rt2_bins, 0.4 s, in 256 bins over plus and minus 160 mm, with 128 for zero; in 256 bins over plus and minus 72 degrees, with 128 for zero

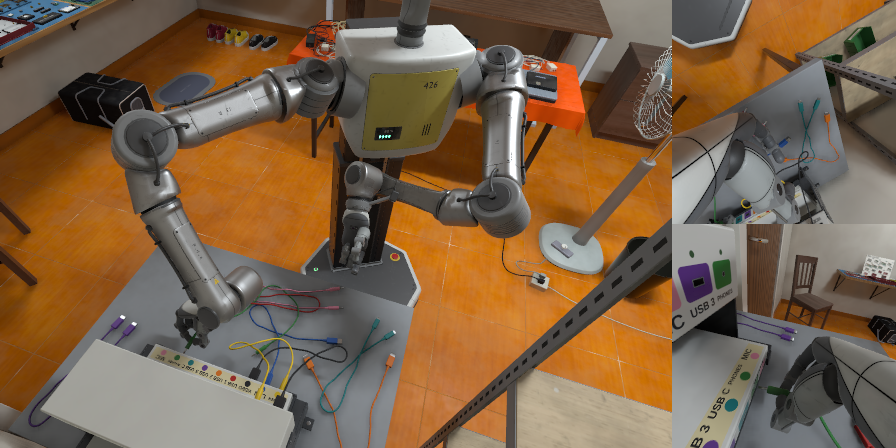R 456 -590 48, 33 -21 -92, -62 -78 -4, 0, tips 18 42 121, 19 61 123, 7 48 68, -11 47 60. L 398 -186 169, 93 -37 0, 0 0 100, 17, tips 16 -27 122, 17 -74 123, 7 -47 80, -11 -44 71. Base. Camera 878 -370 923, -63 17 -76, 21 98 4

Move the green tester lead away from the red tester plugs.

0 127 129 128 128 128 128 254 128 122 131 127 134 131 128 128 128 128 128 128 128 128 128 128 128 128 213 128 128 128 128 128 128 128 128 128 128 128 128 128 128 128
